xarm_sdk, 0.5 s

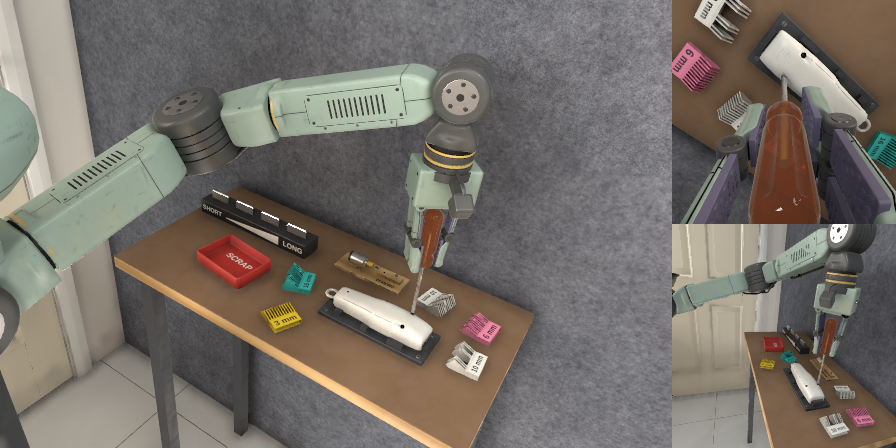R 516 -511 956, 2 0 -100, -33 95 0, 25. Camera -137 -468 1406, 83 12 -55, 20 -98 9
arm.set_servo_cartesian([515.7, -511.2, 956.2, -179.9, 0.9, -160.9])
arm.set_gripper_position(175)

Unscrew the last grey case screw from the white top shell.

arm.set_servo_cartesian([515.6, -511.4, 953.7, -179.9, 1.0, -219.0])
arm.set_gripper_position(109)
